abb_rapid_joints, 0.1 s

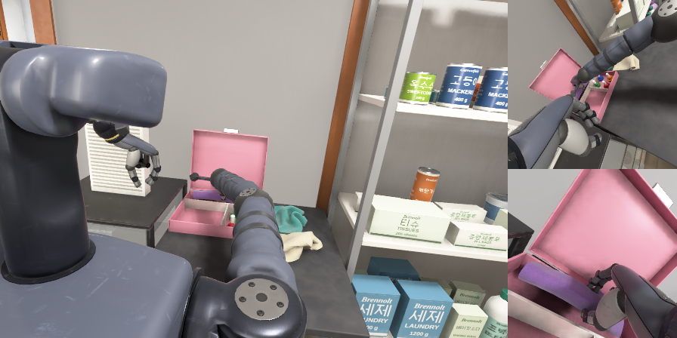R joints 90 -1 -113 28 58 -34 63, 855 -68 60, 41 -2 -91, 91 -5 41, 33, tips 14 20 124, 25 67 126, 6 69 125, -10 42 59, -22 40 53. L joints 119 46 -91 111 98 -69 31, 489 101 242, 0 0 -100, -78 62 0, 16, tips 15 -31 124, 24 -62 125, 7 -62 125, -10 -40 66, -21 -39 60. Torso joints 551. Base. Camera -184 -211 545, 94 3 -33, 7 -99 9
T_ROB_R: MoveAbsJ [90.3,-1.3,-113.3,28.2,58.2,-33.9,63.5], vmax, fine, tool0;
T_ROB_R: g_MoveTo 32.9;
T_ROB_R: Set_thumb [14.4,20.1,124.2];
T_ROB_R: Set_index [24.7,67.4,125.6];
T_ROB_R: Set_middle [6.4,68.5,125.0];
T_ROB_R: Set_ring [-9.8,41.5,58.9];
T_ROB_R: Set_little [-21.5,40.2,53.0];
T_ROB_L: MoveAbsJ [118.9,46.1,-90.9,110.8,98.0,-68.9,30.5], vmax, fine, tool0;
T_ROB_L: g_MoveTo 16.2;
T_ROB_L: Set_thumb [15.0,-31.1,124.1];
T_ROB_L: Set_index [23.7,-62.2,125.3];
T_ROB_L: Set_middle [6.5,-62.5,124.9];
T_ROB_L: Set_ring [-9.9,-40.0,65.8];
T_ROB_L: Set_little [-21.0,-39.1,59.8];
Set_torso [551.4];
Set_base [0.0,0.0,0.0];

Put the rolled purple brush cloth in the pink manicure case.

T_ROB_R: MoveAbsJ [90.4,-1.3,-113.2,28.2,58.4,-34.0,63.2], vmax, fine, tool0;
T_ROB_R: g_MoveTo 44.8;
T_ROB_R: Set_thumb [15.1,17.6,124.3];
T_ROB_R: Set_index [23.7,78.4,124.6];
T_ROB_R: Set_middle [6.4,77.6,125.0];
T_ROB_R: Set_ring [-9.8,40.4,62.1];
T_ROB_R: Set_little [-20.7,39.2,58.4];
T_ROB_L: Set_thumb [14.9,-30.6,124.2];
T_ROB_L: Set_middle [6.3,-62.7,125.4];
T_ROB_L: Set_ring [-10.0,-39.9,65.7];
T_ROB_L: Set_little [-20.8,-39.1,59.9];
Set_base [0.1,0.0,0.0];
